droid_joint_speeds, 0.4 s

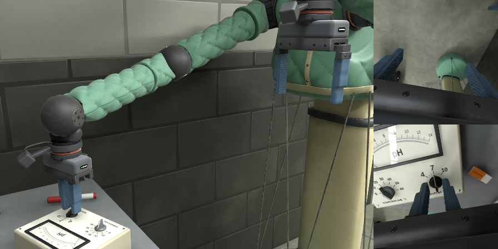R joints 69 -5 -68 33 59 -84 13, 1014 95 95, 0 0 -100, 37 -93 0, 24. L joints 46 61 -31 116 79 -114 42, 669 435 369, 0 0 -100, 0 -100 0, 110. Torso joints 826. Camera 1185 835 472, -53 -81 -26, -84 55 0

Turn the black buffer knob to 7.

[0.02, 0.02, 0.01, 0.05, 0.00, -0.05, 0.02, 0.55, 0.00, 0.00, 0.00, 0.00, 0.00, 0.00, 0.00, 0.00, 0.000]
